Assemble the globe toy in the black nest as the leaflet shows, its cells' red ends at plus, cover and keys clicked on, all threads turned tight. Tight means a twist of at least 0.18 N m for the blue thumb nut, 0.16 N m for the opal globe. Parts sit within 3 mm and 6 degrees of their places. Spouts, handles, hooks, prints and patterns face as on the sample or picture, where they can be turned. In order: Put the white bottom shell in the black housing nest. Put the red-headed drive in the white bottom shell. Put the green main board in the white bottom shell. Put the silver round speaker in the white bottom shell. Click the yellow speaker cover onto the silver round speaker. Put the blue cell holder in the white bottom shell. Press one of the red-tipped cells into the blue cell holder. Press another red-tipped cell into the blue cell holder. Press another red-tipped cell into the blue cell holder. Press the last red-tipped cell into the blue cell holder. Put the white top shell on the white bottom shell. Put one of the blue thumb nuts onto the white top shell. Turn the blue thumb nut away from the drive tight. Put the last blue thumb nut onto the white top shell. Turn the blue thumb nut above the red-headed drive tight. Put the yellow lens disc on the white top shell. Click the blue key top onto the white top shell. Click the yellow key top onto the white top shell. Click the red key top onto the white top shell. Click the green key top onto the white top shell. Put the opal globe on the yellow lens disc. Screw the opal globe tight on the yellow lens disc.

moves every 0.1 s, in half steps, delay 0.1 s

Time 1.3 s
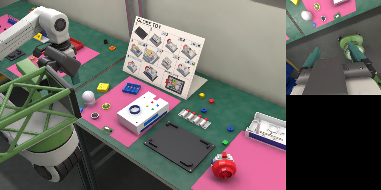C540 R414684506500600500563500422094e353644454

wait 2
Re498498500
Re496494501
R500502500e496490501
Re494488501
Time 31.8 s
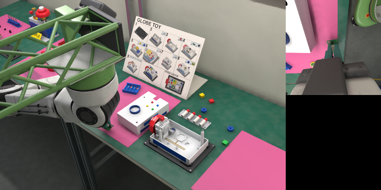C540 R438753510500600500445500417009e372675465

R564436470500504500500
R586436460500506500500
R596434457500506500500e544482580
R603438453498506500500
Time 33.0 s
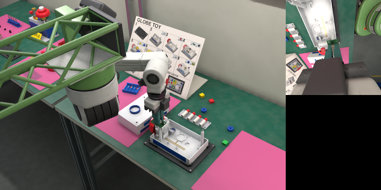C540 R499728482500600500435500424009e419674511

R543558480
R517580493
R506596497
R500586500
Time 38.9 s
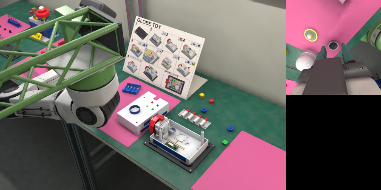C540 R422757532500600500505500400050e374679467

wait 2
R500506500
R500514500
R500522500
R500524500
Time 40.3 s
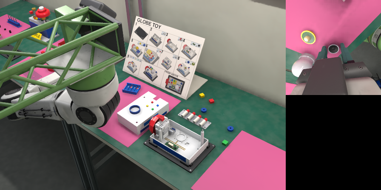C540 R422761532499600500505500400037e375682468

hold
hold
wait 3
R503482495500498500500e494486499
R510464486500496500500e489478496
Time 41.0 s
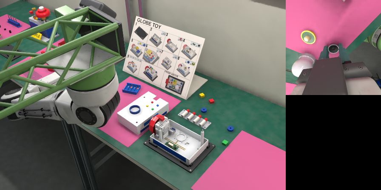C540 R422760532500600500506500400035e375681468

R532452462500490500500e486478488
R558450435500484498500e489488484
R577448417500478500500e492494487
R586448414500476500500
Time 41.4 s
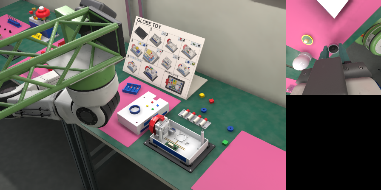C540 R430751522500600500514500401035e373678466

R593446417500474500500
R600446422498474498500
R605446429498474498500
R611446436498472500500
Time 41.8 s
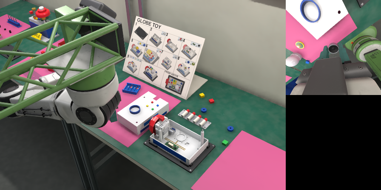C540 R453739503500600500534500406035e377680472

R616452445500472500500e575506605
R622460452500472500500e592486622
R627466459500470500500e615466632
R631472469500470498500e635476618
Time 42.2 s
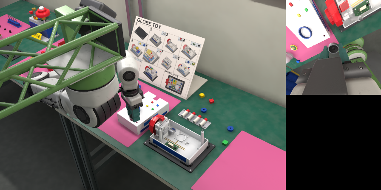C540 R478730493499600501553501415035e396678496

R634486478500470498500e647500596
R636500486500472498500e651520571
R631516495500474498500e642528548
R620528501500476498500e625530529
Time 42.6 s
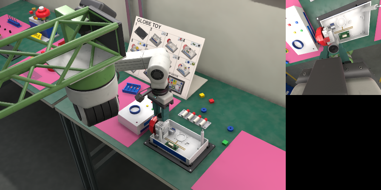C540 R506729490499600500569500427035e427680512

R586542503500482500500e583530512
R547558504500490500500e542532497
R519582505e507542484
R505602503e492548479
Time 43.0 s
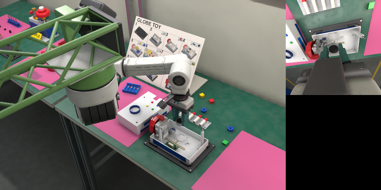C540 R518741490499600500575500434035e439687512

R500592500e490542479
R498568500e493530483
R498536500
hold
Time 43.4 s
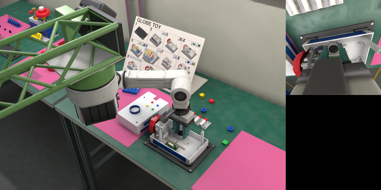C540 R518756490499600500575500434035e438693509

R500500500
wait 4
R500508498
R500516498
R500514500
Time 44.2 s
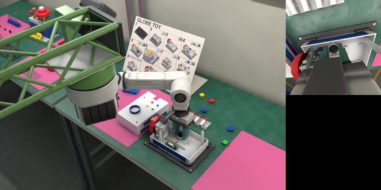C540 R518758490499600500575500434035e438695508

hold
R500500500
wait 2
R500500500500500500510
R500500500500500500506
hold
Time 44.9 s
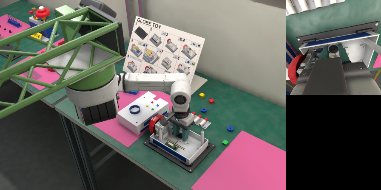C540 R518759491500600500575500434035e438695508

hold
hold
hold
hold
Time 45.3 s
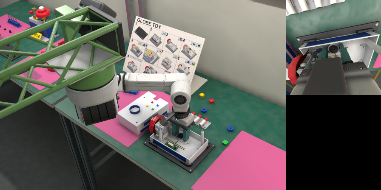C540 R518759491500600500575500434041e438695508

hold
R500480498
R500456498
R500424500
R498402500e504454524
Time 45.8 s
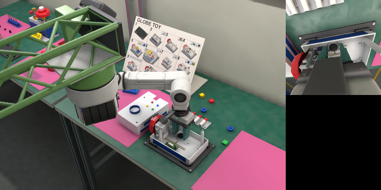C540 R518753490500600500575500434041e438692510

R496400503e504452524
R491414508500498500523e495456519
R467436530500494500500
R439452555500490500500
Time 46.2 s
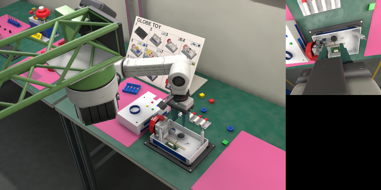C540 R517734492500600500575500434041e436683514

R414470576500486500500
R403482586500484500500e391476468
R399494593500484500500e394478462
R399504593500484500500e407484457
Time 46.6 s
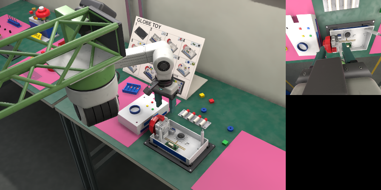C540 R501728505500600500581500441060e419679510

R400516591500484500500e417494454
R400526589500484500500e433500455
R402534588500484502500e442504457
R402536588502484502500e455504463
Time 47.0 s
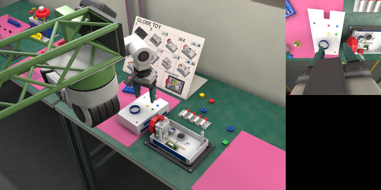C540 R478732527501600499588499452064e399678498

R402536588502484500500e464504468
R402536588500484500500e475506476
R404536588500484500500e485504484
R404536588502484502500e493502493
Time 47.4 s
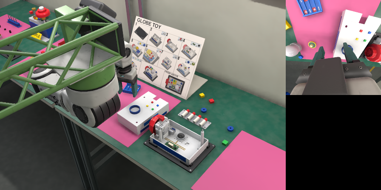C540 R457740546500600499593499463064e393679493

R402536588502486502500e500500500
R404536590502486500500
R406534588502484500500
R413536582500484500500
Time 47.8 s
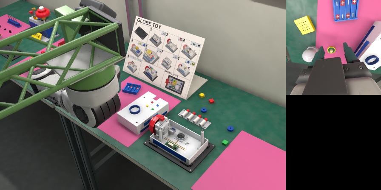C540 R437748564501600500596499473064e395680494

R434536562500488502500
R460536539502494502500
R483522519
hold
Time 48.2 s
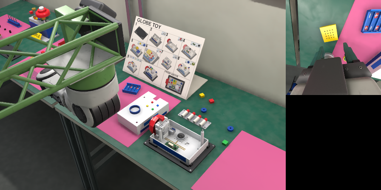C540 R425754575500600500598500480064e400681498

hold
hold
hold
hold
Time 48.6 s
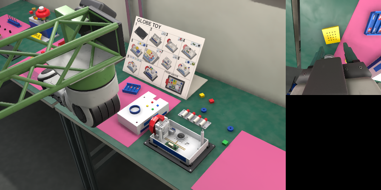C540 R424755576500600500598500480064e401682498

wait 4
R502498502
hold
hold
hold
R500508502
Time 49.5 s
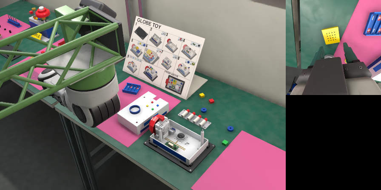C540 R424755576500600500598500480064e401682498

R503518504
R502526502
R502528500500498500500
R500518500e505500503
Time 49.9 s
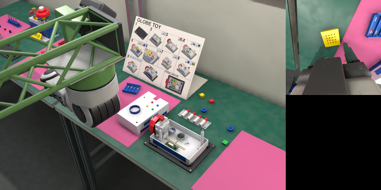C540 R425759577500600500598500480064e402683499

R500506500e500496502
hold
R500500500500500498480
R500500500
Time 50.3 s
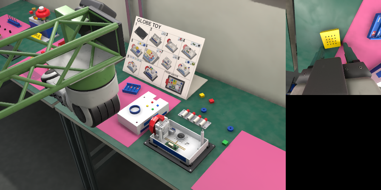C540 R425761577500600500598500481064e403683499

hold
hold
hold
hold
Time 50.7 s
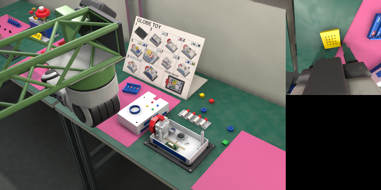C540 R425761577501600500598499481050e403684499

hold
hold
R500498500500500500494
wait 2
R504482497
R510466490500502500500
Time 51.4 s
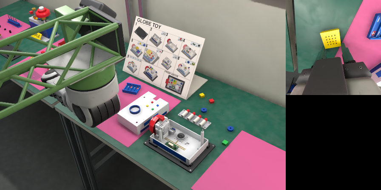C540 R425761577501600500598499481049e403684499

R529454469500506500500
R551454444500510500500
R568450427498512500500e463488474
R577448417498512500500e468484479
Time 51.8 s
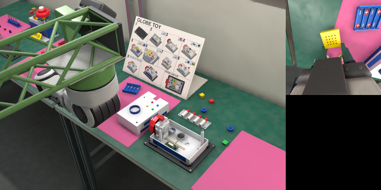C540 R433752569500600501597500476049e397682496

R582452412498514500500e475486482
R586456410498514500500e484492489
R586460410498514500500e493494495
R588460409498516498500e500496502
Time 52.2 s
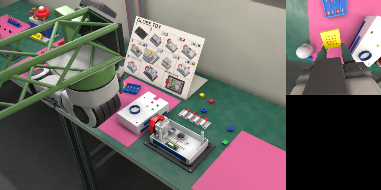C540 R449742551500600501594500466049e392679492

R588460409500516498500e508492511
R588460409500514500500
R586460410498514500500
R586460410498514500500
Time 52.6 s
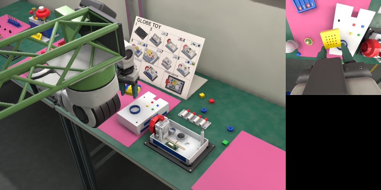C540 R469732530500600501590500455049e394677495

R588464409498516498500e545494539
R590468409500516498500e554494543
R588478409500516500500e567502545
R589490407500514500500e581510547
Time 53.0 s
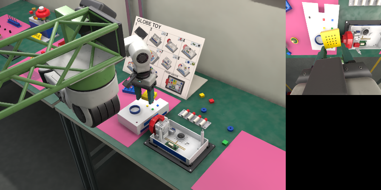C540 R488726511500600501584500446049e406677503

R589500407498514500500e591488553
R587508407498516500500e600484551
R582518412500516500500e603500541
R574530422500512498500e596524524
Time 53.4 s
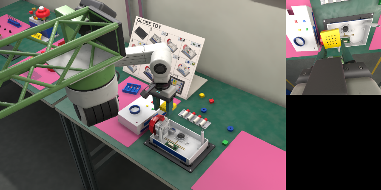C540 R506728492500600500577500437049e427676513

R550544449500508498500e564532507
R526558475e528536495
R508580490e503542485
R502594498
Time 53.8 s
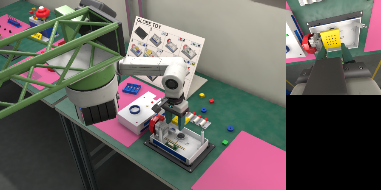C540 R513738484500600500575500434049e435681514

R500584500
R500562500
R500532500
hold
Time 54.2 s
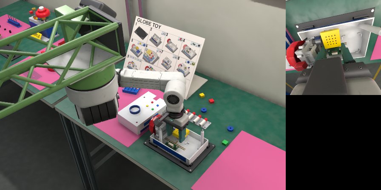C540 R513754484501600500575500434049e434690510

R498500500
hold
hold
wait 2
R500506498500502500500
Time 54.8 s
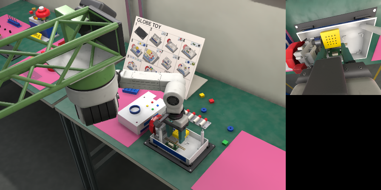C540 R513754484501600500575500434049e434690510

R500516498
R500520500
R500518500
R500510500500500500500
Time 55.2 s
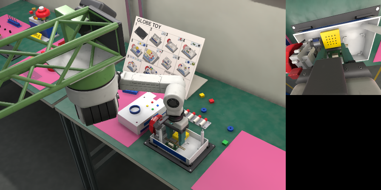C540 R513758484501600500575500433049e434692509

hold
hold
R500500500500500500510
R500500500500500500506
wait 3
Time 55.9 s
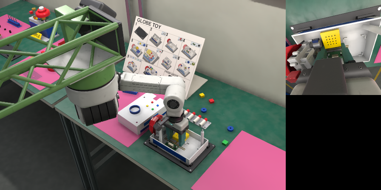C540 R513758484500600500575500433049e434692509

hold
hold
hold
R500480500
R502466502500500502469
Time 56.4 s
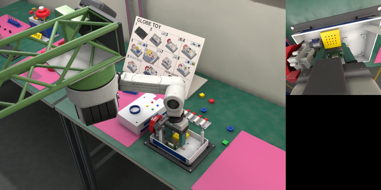C540 R512757484500600500575500433055e434692509

R508470511
R515484516
R518492519
R518498519e514492508
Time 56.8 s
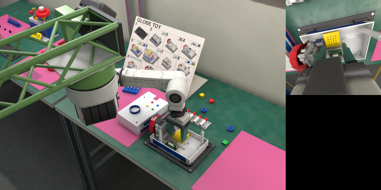C540 R515753486499600500575500433053e436690511

R518504519e511494506
R515508516e511498504
R508514511
R503518504
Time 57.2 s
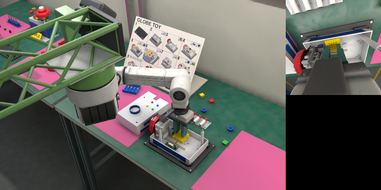C540 R518754490499600500575501433024e439689512

R502514500
hold
R500502500
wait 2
R500514500
R500526500
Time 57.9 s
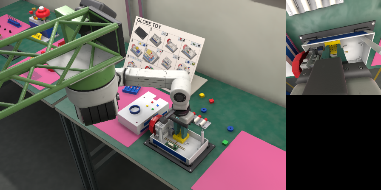C540 R518756490500600500575500433024e439690511

R500526500
R500526500500500500500
hold
hold
R500506500
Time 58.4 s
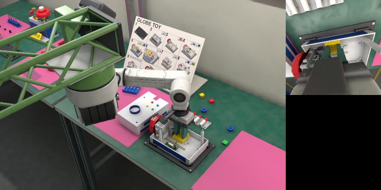C540 R518756490500600500575500433024e439690511

R500486500
R500460502
R504440510500498500518
R514444542e507464515
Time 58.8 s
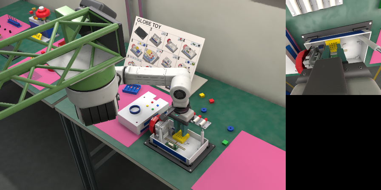C540 R518751491500600500575500434024e439689512

R523458575500496500500e509460517
R527470605500492500500
R525480621500490500500
R519488633500490500500
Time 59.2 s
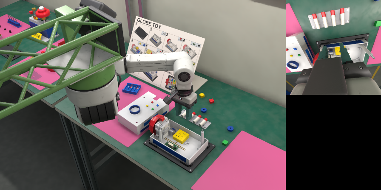C540 R524742511499600500578500437042e441680515

R509498632500490500500
R495504633502490498500e509484506
R480510631502488498500e505484505
R462512629502488500500e498490502
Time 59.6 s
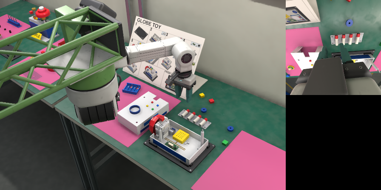C540 R524742536500600499582500443042e444678516

R444514620502488500500e492494501
R424514609502488500500e477498498
R407514597502488500500e467498496
R393514582500488500500e458500493
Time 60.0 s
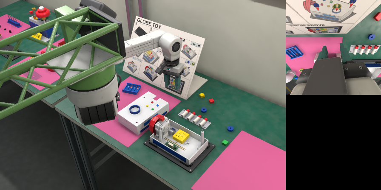C540 R509746562500600500587499451042e441676517

R384512567500488502500e449502489
R378512554502488502500e441502486
R376514544502490500500e436502483
R374518534500492500500
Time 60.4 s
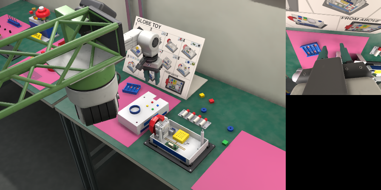C540 R484748574500600500591500458042e429677514

R383524527500492500500
R411530516500494500500
R443530508500496500500
R472520503
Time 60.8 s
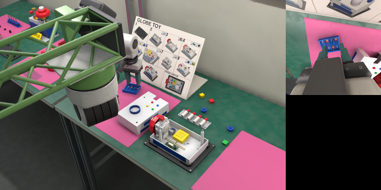C540 R465754579501600499593499462042e421680510

hold
hold
hold
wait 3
R500510500
